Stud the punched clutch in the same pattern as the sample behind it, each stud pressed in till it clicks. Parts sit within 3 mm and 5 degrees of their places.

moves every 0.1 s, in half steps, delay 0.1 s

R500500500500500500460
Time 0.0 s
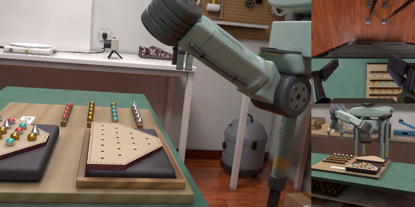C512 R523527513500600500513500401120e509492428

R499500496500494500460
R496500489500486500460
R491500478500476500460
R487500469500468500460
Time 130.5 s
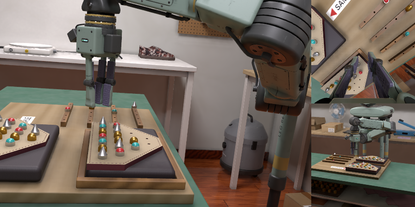C512 R471538434501600500557500582026e546495387

R438500593
R441504588
R446508582
R454516569
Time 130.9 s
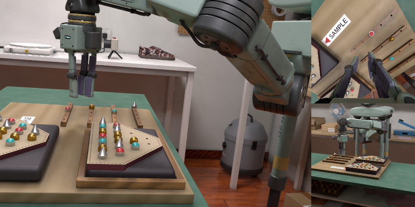C512 R458539454501600500557500582026e529493400

R463520555
R474524536
R484522522
R492518509
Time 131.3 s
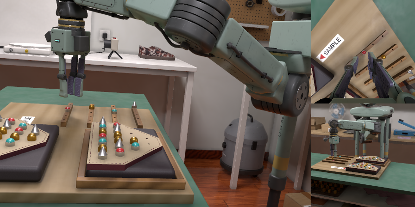C512 R450542466501600500557500582026e519495409

R497510504
R500506500
hold
hold
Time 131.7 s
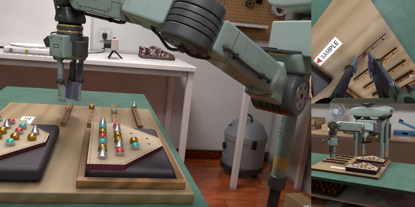C512 R449545468500600500557500582026e518496410

hold
hold
R500512500
R500526500
R500530498
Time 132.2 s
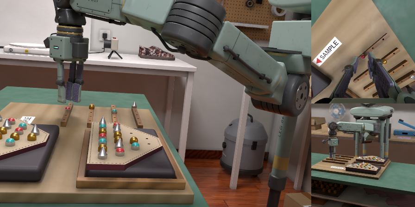C512 R449547467500600500557500582026e518496409

R500524498
R500516500
R500510500500500500474
hold
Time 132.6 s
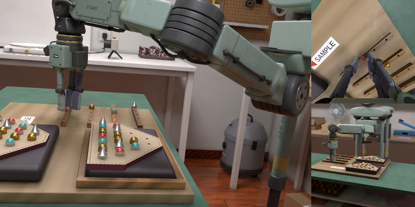C512 R449551467500600500557500582026e517499408

R500502500
hold
hold
hold
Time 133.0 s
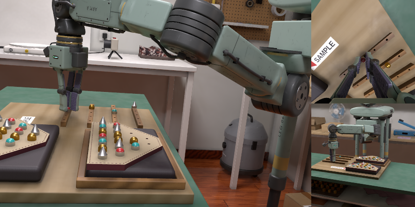C512 R449552467500600500557500582013e517499408

hold
R500488500
R500474498
R505456493
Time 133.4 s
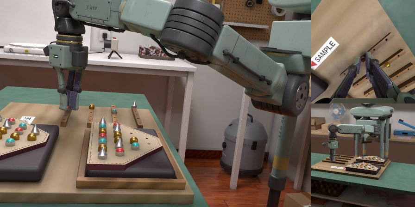C512 R449550467500600500557500582013e517499408

R511448484
R527448462
R542454442
R555472424
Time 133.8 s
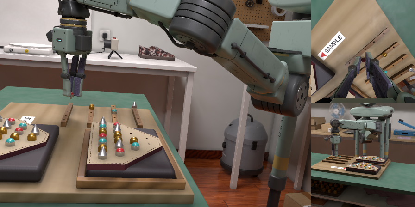C512 R453540462500600500557500582013e521494407

R562488419
R565498415
R563500415
R563500415
